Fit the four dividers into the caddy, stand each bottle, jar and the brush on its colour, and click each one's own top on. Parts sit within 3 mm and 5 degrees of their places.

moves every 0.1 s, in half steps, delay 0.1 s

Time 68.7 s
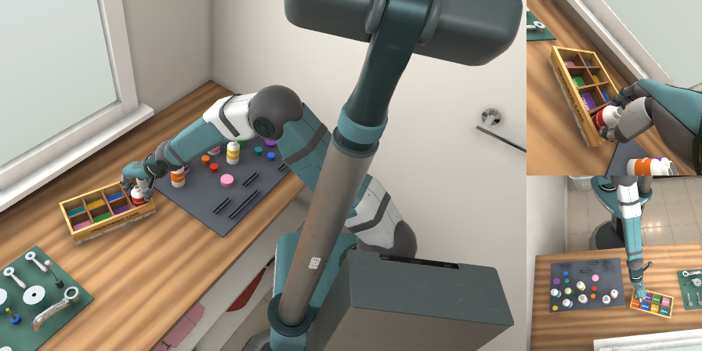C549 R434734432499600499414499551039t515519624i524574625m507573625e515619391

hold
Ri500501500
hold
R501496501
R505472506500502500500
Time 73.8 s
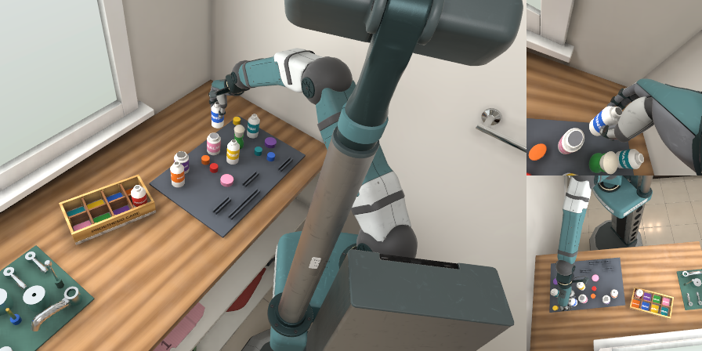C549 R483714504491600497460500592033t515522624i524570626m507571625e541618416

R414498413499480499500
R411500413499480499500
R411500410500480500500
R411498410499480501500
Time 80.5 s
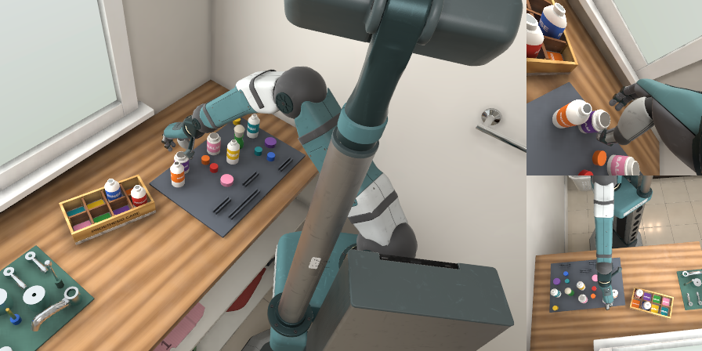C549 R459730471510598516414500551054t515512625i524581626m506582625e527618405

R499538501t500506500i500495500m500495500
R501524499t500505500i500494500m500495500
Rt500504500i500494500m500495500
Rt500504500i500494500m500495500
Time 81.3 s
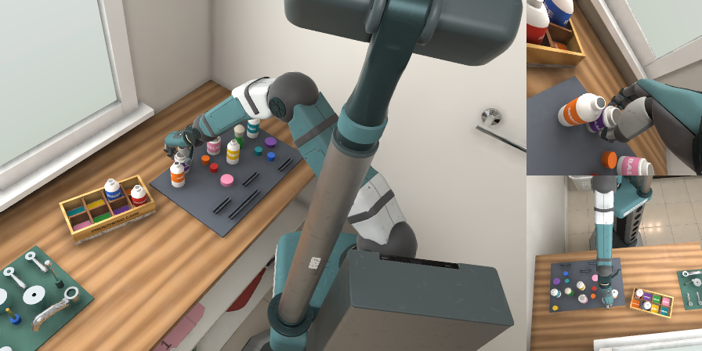C549 R459737471510598516414500551040t515517625i524573626m506572626e525622407

Rt501509498i500495499
R500496500t501509498i499494499m500496499
R500470500i499494499
R500438500t501509499
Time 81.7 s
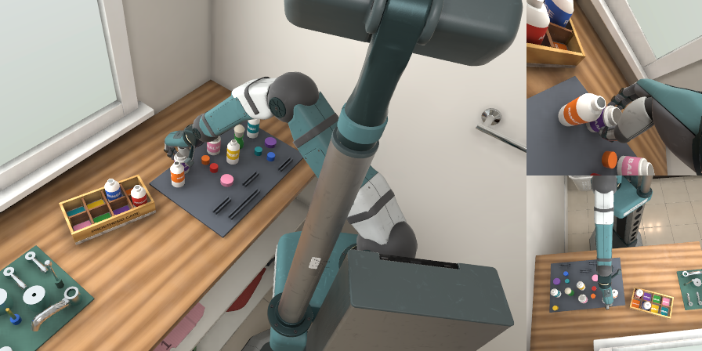C549 R459737471510598516414500551038t515519624i524572626m506573625e525622407

R499404499t501510499
R496388496i499493499m500496499
R480390475500494500500t501512498m500495499
R461408449500488500500
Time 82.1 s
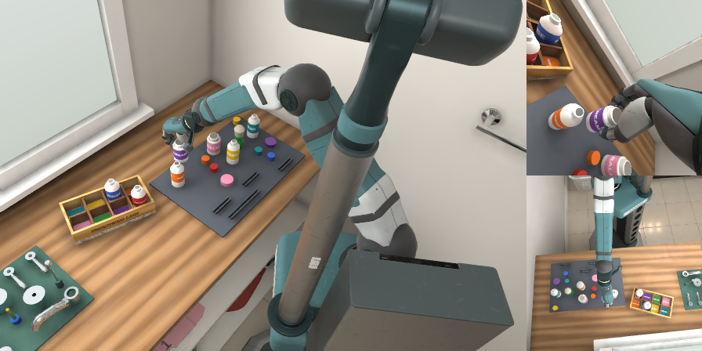C549 R458720471509598516414500551038t515519625i524572626m506572625e530613402

R442444423500482500500
R430476407500480500500
R423496399499478499500
R420500397500478500500
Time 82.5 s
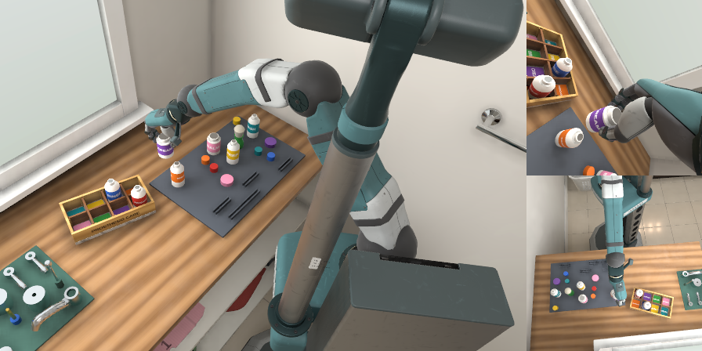C549 R448707457508598518409500541037t515520624i524572626m506572625e530607393

R420502397500478500500
R423502399500478500500
R430516407500480500500
R438534418499484501500
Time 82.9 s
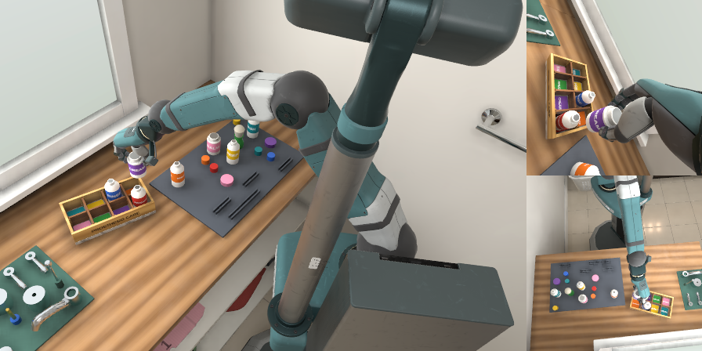C549 R432708437505598518403500526037t515520624i524572626m506572625e523608387

R458552443499490501500
R477564467
R492554486500498500500
R497534494
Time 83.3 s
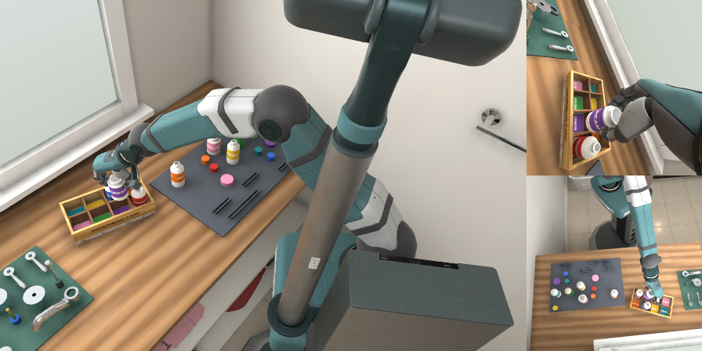C549 R423717425504598518402500518037t515520624i524572626m506572625e516614384

R499516499
R501508499
hold
hold
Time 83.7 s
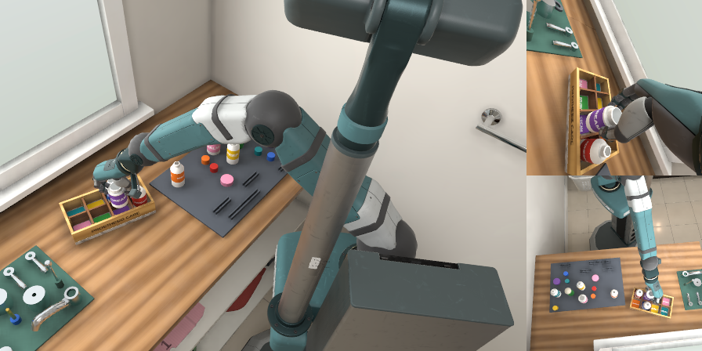C549 R422723424504598518402500518037t515520624i524572626m506572625e514617385

R500498500
hold
R500500500
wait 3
R501510499499502501500
R501524499
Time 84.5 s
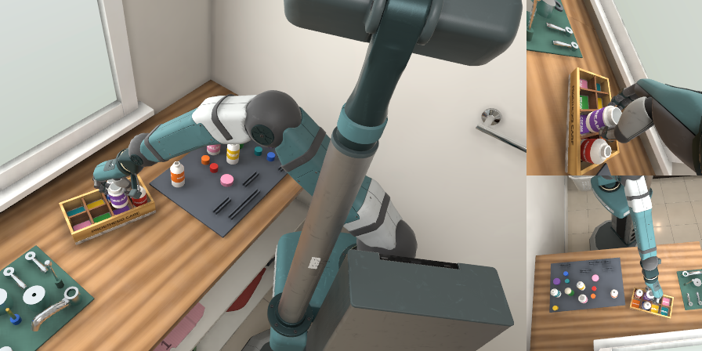C549 R422723424504598518402500518037t515520624i524572626m506572625e514617385

R500538500499502501500
R500546500
R501546501
R503540500
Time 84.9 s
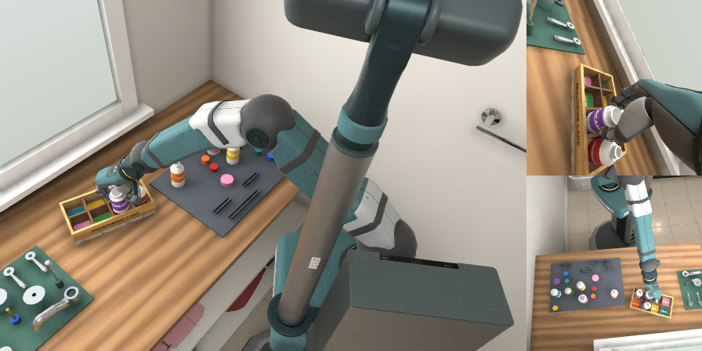C549 R422730424503598517402500519037t515520624i524572626m506572625e511621386

R500528500
R500520500
R500508500
hold
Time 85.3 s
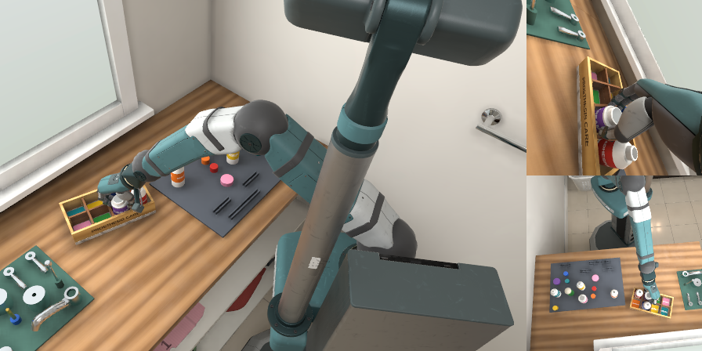C549 R422736424503598517402500519037t515520624i524572626m506572625e509624387

hold
R500502500500500500500t501509499i500495499m500497499
Rt500503500i500498500m500499500
R503500500t500499500i500501500m500501500
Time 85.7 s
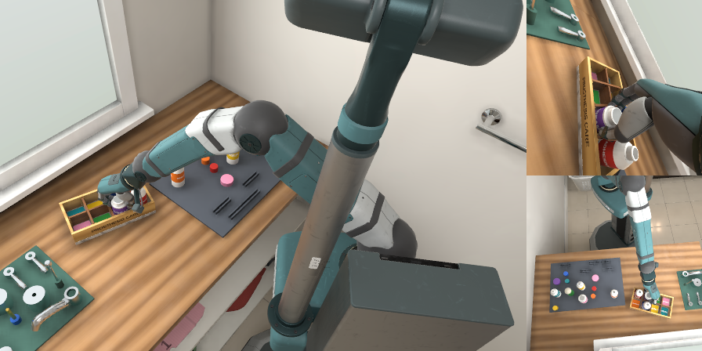C549 R422736424503598518402499519037t515519624i524572626m506572625e509624387

Rt500497500i500504500m500503500
Rt500495500i500505500m500505500
hold
Rt500498500i500504500
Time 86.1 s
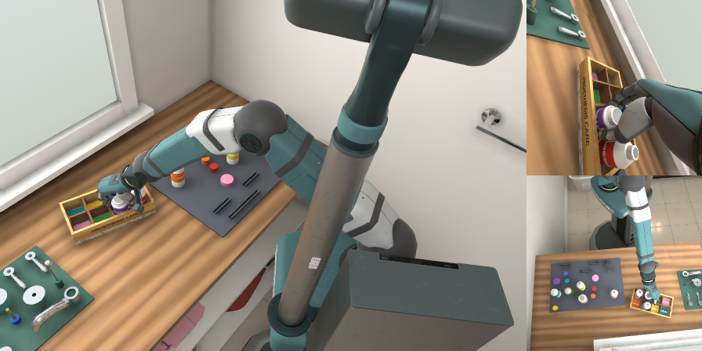C549 R422736424503598518402499519043t515517625i524575626m506575625e509624387

Rt501498500
hold
hold
R503470500t501498500
R507440505500502500500i500499500
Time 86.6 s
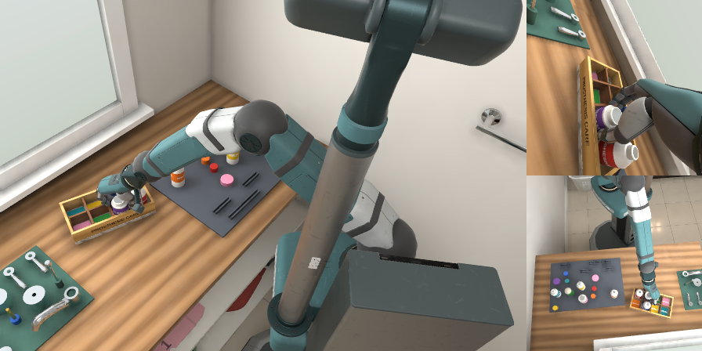C549 R422736424503598518402499519047t515515625i524579626m506577625e509624387

R526418525499508501500t500500499
R548420548496516501500t500502500
R571446571496522501500
R585478585496528501500
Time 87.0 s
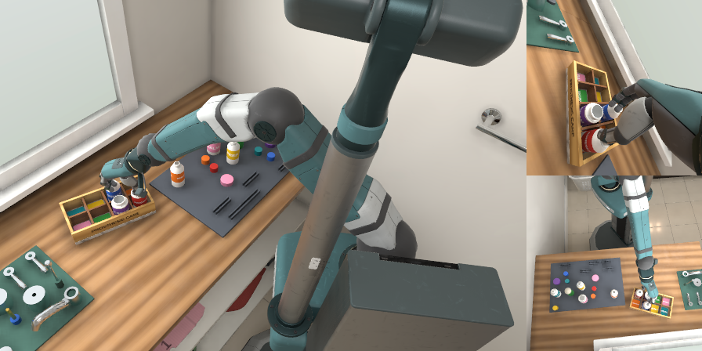C549 R427722429503599516403499524048t516515624i524578626m506577625e516615386

R591496593494530503500
R593500594494530503500
R596500594496530501500
R597500596496532501500
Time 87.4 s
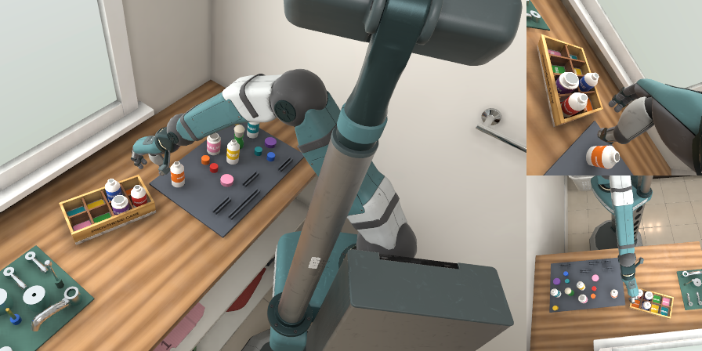C549 R445719446504599512410498544047t516516625i524578626m506577625e525610392

R595498597494532503500
R596498594494532503500
R596500594496532501500
R597500596497532503500
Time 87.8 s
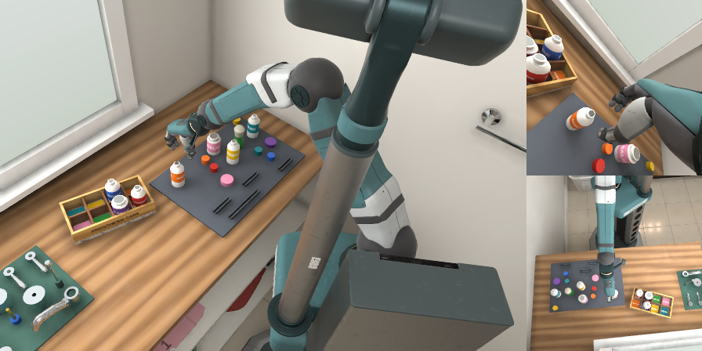C549 R464719464504600507422499563046t516516625i524578626m506577625e533608399

R597500596497532503500
R597500593496532504500
R597500593497530503500
R596502591497530503500
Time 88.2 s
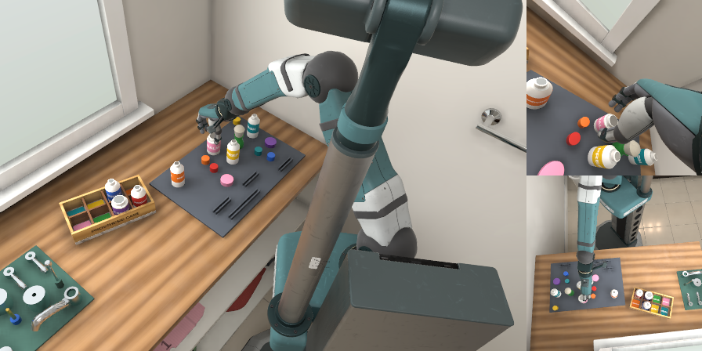C549 R483719483503600503439500579046t516516625i524578626m506577625e541609407

R586506584497526503500
R572512569498522504500
R546514544500514503500
R525516521
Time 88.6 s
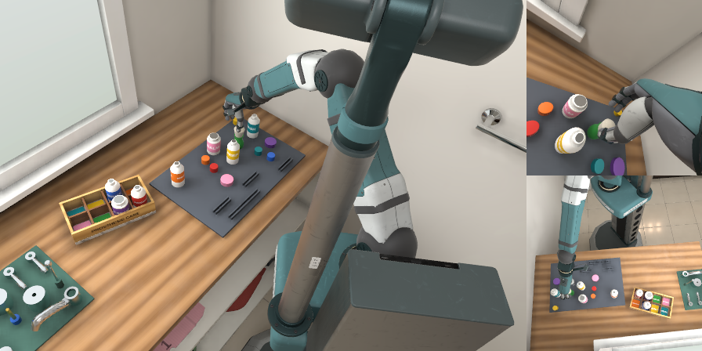C549 R500721499500600500455500589046t516516625i524578626m506577625e547612414

R511510509500502500500
R506506503
hold
hold
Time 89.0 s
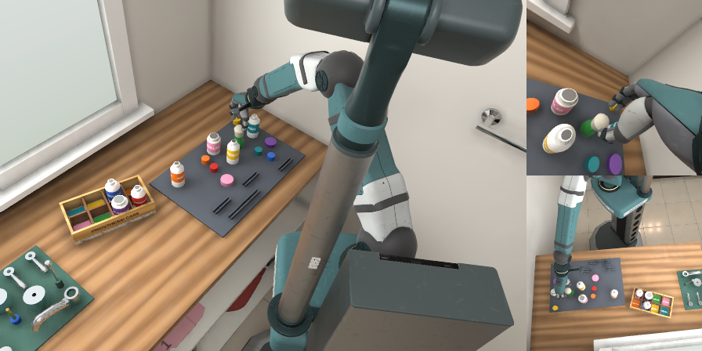C549 R503723502500600500458500591046t516516625i524578626m506577625e548614416

hold
R500516500
R500534503
R500546503
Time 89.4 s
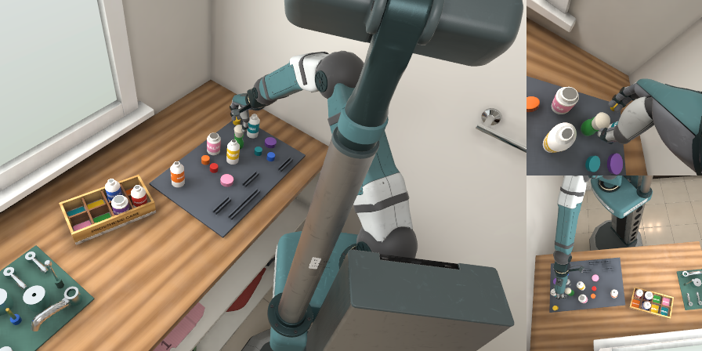C549 R503725502500600500458500591046t516516625i524578626m506577625e548615417

R500548503t499505500i500494500m500495500
R500546500
R501542499i500494500m500495500
R501526499t500504500i500493500m500495500
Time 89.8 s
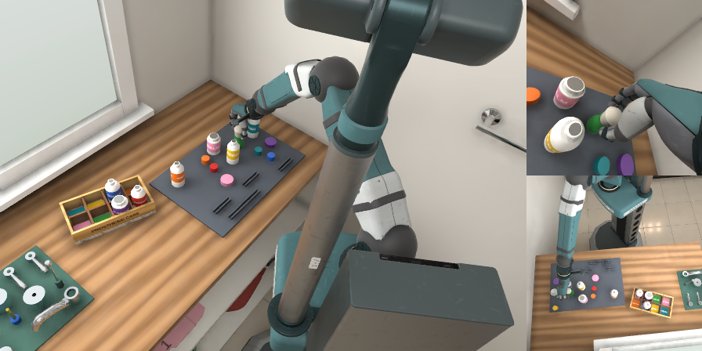C549 R503735503500600500458500591038t515520625i524573626m506573625e546620421

Rt500504500i500493500m500495500
Rt500504500i500493500m500495500
Rt500505500i500493500m500495500
Rt500502500i500498500m500495500
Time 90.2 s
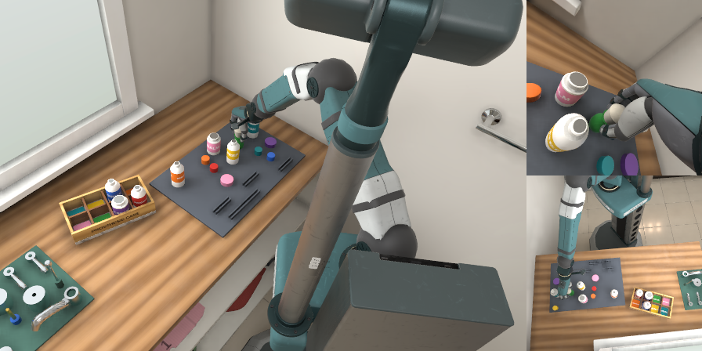C549 R503737503500600500458500591028t515523625i524566626m506568625e545622422

Rt500500499m500495500
R500500500i499499499m500495500
Rt501505499i499495499m500499499
R500494500t501510499i499494499m500499499
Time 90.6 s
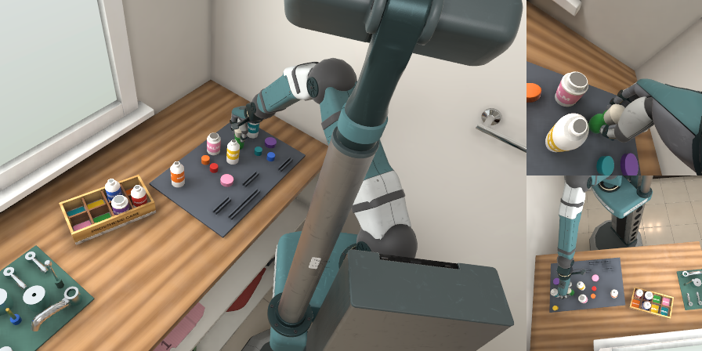C549 R503737503500600500458500591026t515522624i524564626m506563626e545622422

R500470500t501512499i499494499m500499499
R499440499m500497499
R493410493500498500500t501509498i499493498
R484394485500496500500
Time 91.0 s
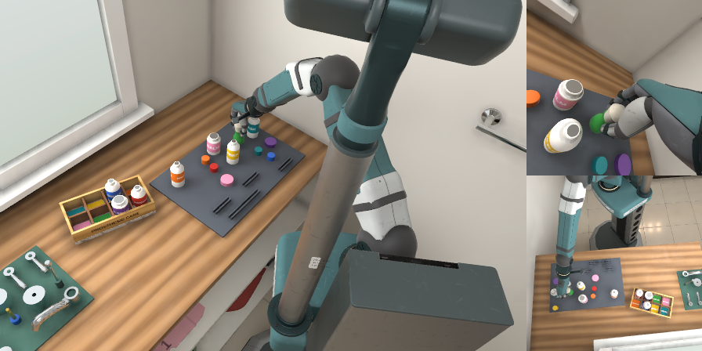C549 R503729502500600500458500591024t515525625i524564626m506564625e546619420

R464398468500492500500t501510498
R444414448500486500500t501511498i499492498m500496499
R425442431500482500500t501512497m500496498
R414468419500480500500
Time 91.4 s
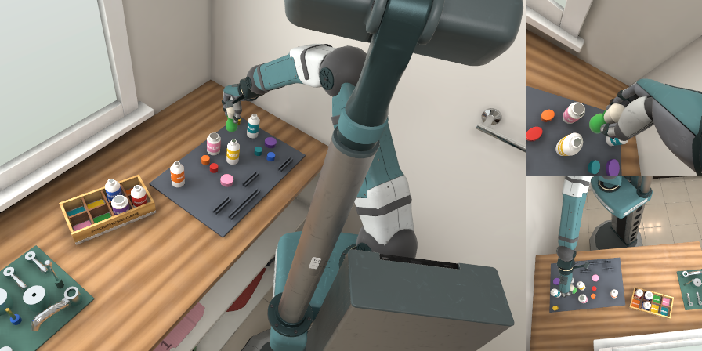C549 R492709493500600501449499586023t515525625i524564626m506563625e547606407

R408488416500478500500
R407496414499478499500
R406500413497478500500
R406500413499478501500
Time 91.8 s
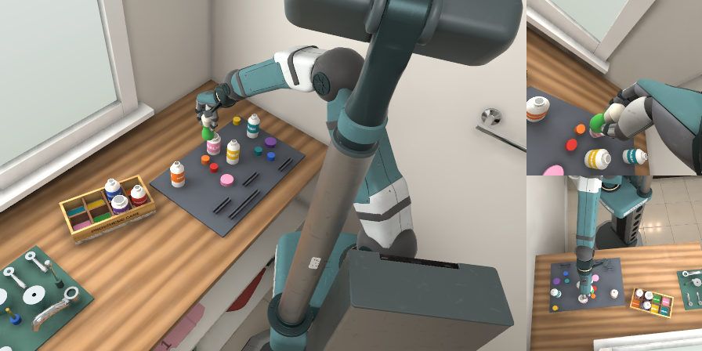C549 R476707478500600500438500578023t515525624i525564626m506563625e542604401

R406500413500478500500
R406500410500476500500
R406500410500478500500
R406500410499478501500
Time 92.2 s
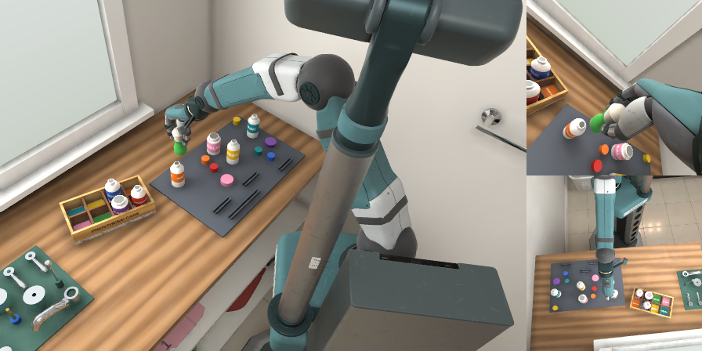C549 R457707461501600500426500567023t515525624i525564626m506563625e535604396

R407500412499478501500
R407500412500478500500
R406498413500478500500
R407500412500480500500
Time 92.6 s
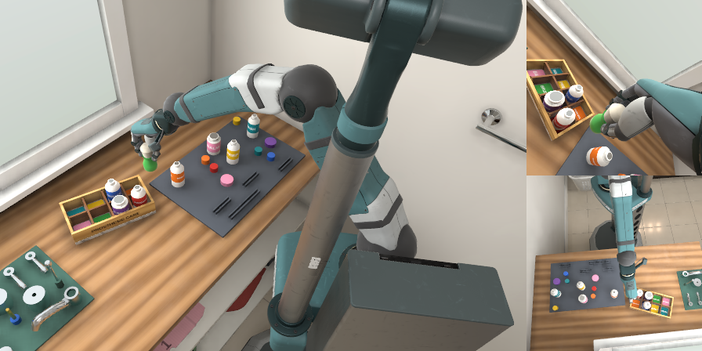C549 R436707441501600500415501553023t515525624i525564626m506563625e525608389

R407504412500480503500
R410510412500480503500
R418522421500482500500
R432534435500486500500
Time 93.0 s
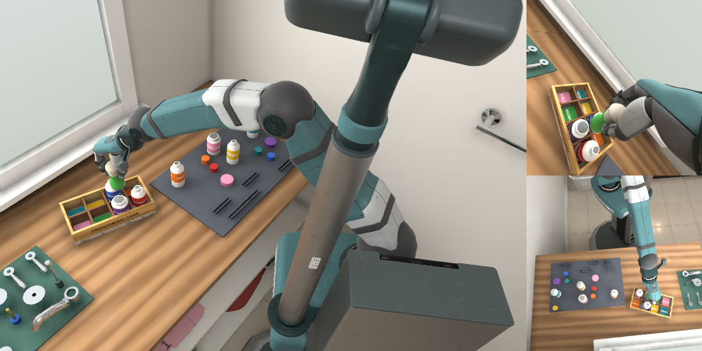C549 R420709426500600500409500542023t515525624i525564626m506563625e518612385

R451550453499490501500
R470558468
R485550484
R495532494
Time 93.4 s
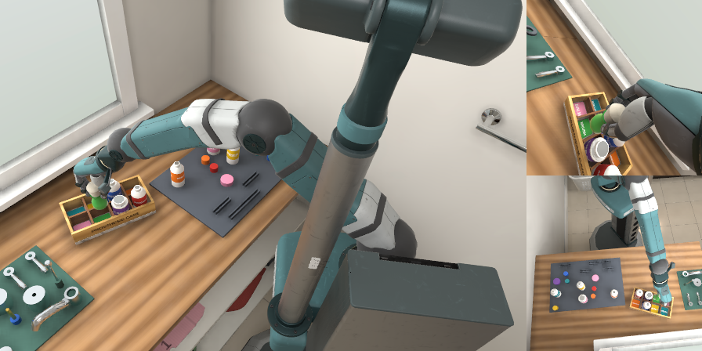C549 R411719418501600500407501537023t515525624i525564626m506563625e510621383

R499514499501498501500
R501506499
hold
hold
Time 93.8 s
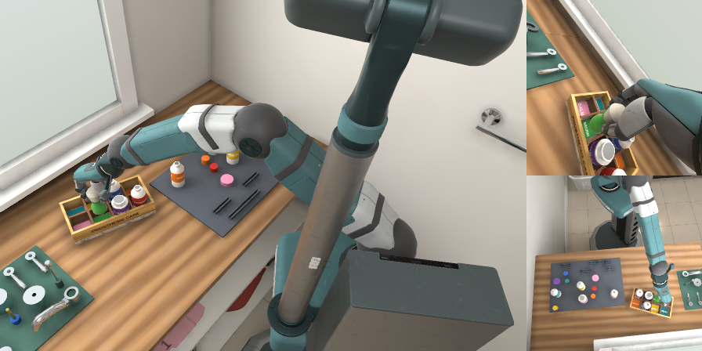C549 R410723417500600500407500536023t515525624i525564626m506563625e508623383

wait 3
R501512501496506501500
R501526501494510503500
R501538501494510503500
R501544501497506503500
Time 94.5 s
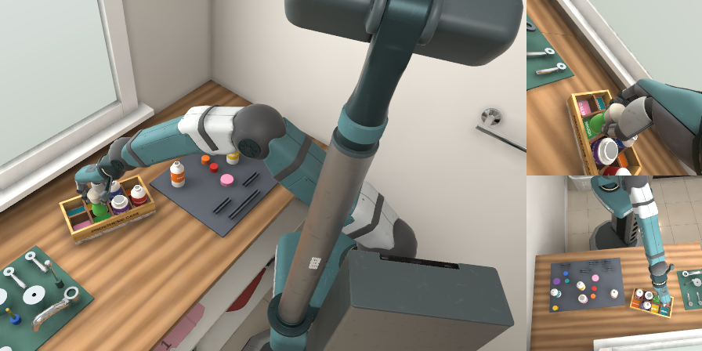C549 R411725417499600498408500539023t515525624i525564626m506563625e508624384

R503546500
R501542501
R500530500
R500518500
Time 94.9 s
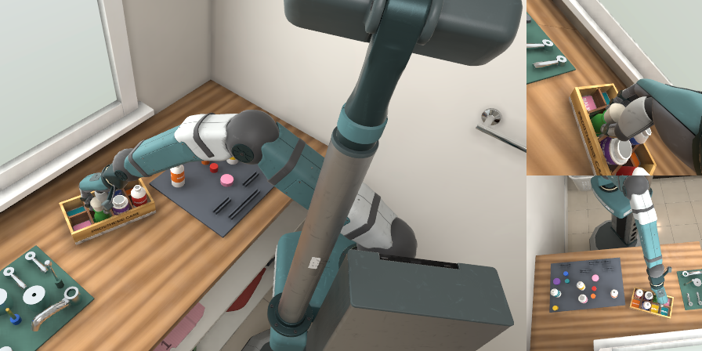C549 R411735418498600496409500542023t515525624i525564626m506563625e505630385

R501508499
hold
R500502500
hold
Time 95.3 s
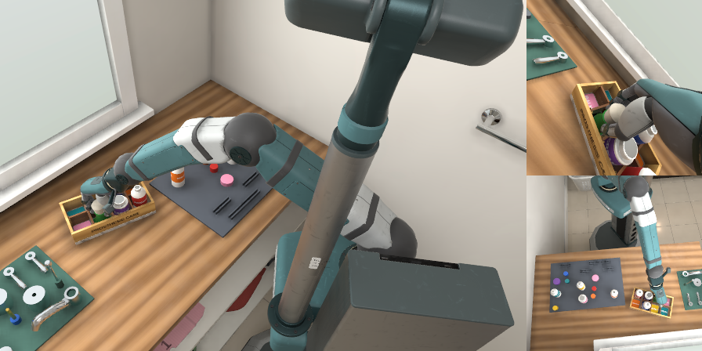C549 R411736417498600497409499542023t514525624i525564626m506563625e505630385

Rt502508498i499494498m500497499
Rt501503500i500498500m500499500
R500500500t500499500i500501500m500501500
Rt500497500i500504500m500504500
R501498499t500495500i500505500m500506500
Rt500494500i499511499m500508500
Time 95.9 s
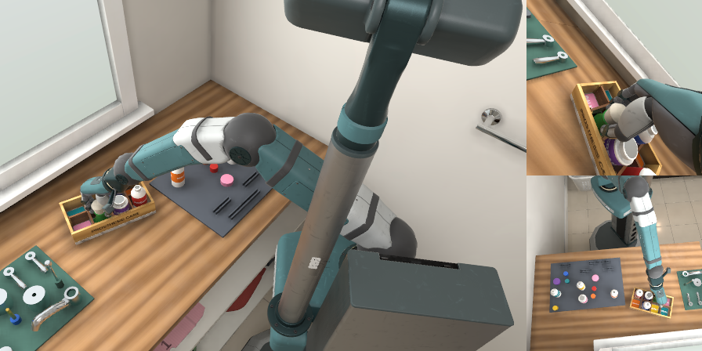C549 R411737417498600497409500542028t514523624i525566626m506566625e505631385

R503498500t500498500i499507499
Rt501499500i499504499
hold
R501500499i500499500
hold
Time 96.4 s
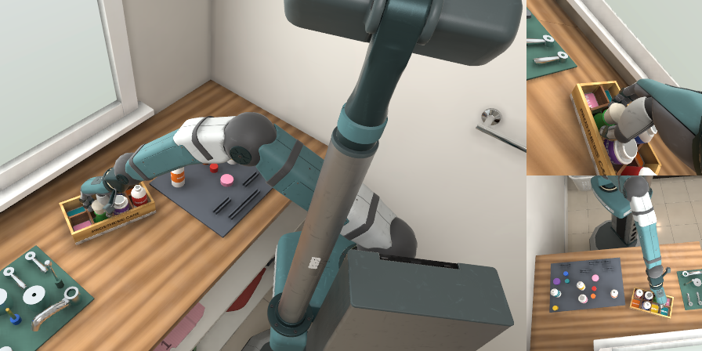C549 R411736417498600497409499542036t515521624i524573625m506573625e505630385

hold
Rt501498500
R500498500
R500478500
R504454502t501494500i500504500m500504500
R518432513501502499500t500493500i500507500m500507500
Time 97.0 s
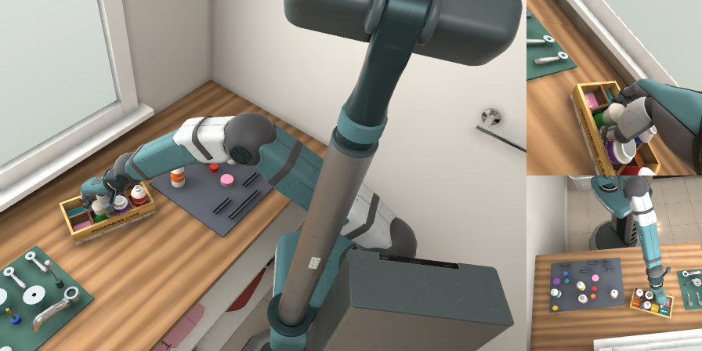C549 R411735417498600497409500542038t515520624i524573625m506573625e505629385

R536422530t500495500
R556440549504506499500
R574468565506506497500
R584490572507508496500
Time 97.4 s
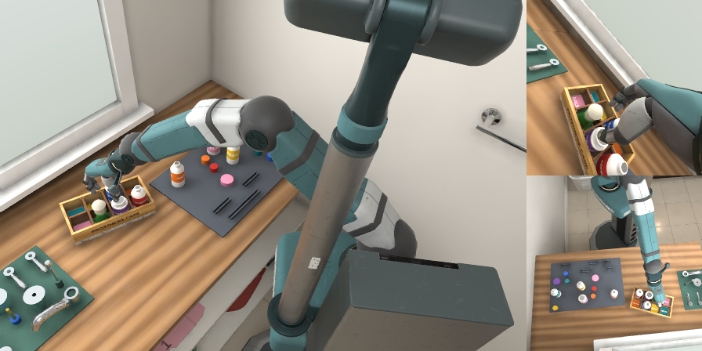C549 R418721423498600498410499544050t515514624i524579625m507579625e512619385

R586498575506508495500
R589500575506510495500
R589500575506510495500
R588500577507510496500
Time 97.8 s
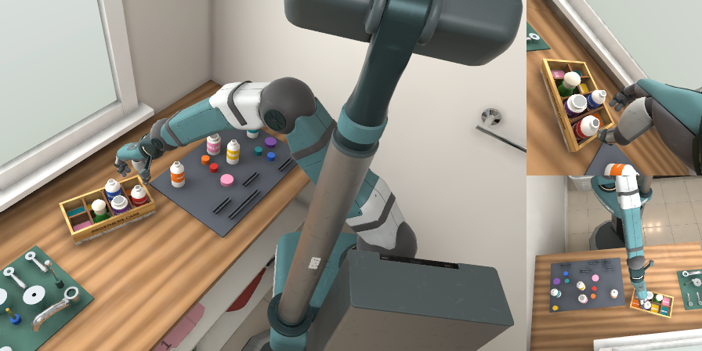C549 R437720439501600503413500549050t515514624i524579625m507579625e523611391

R586502575507510496500
R577506568504508496500
R564512555504508496500
R541514535
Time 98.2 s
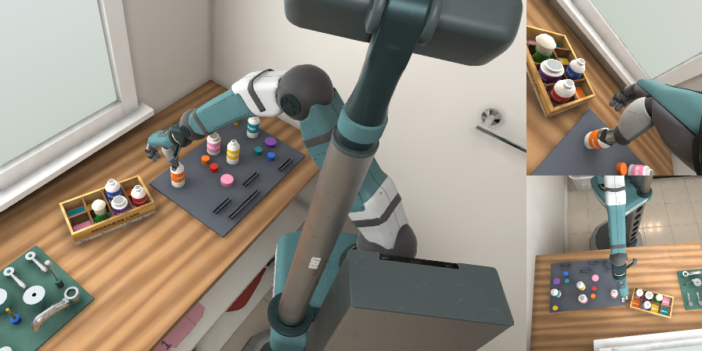C549 R452721452504600506416500554050t515514624i524579625m507579625e528609395

R521516519501502499500
R508512509
R503506503
hold
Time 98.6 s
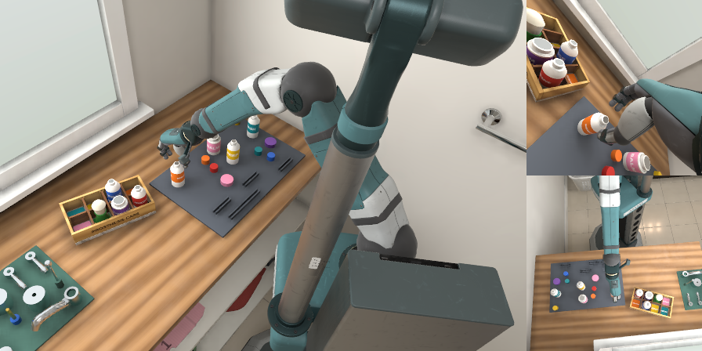C549 R458724457505600508417500556050t515514624i524579625m507579625e529610398

hold
hold
R500522503
R500542503t500506500i500495500m500495500
R500554500
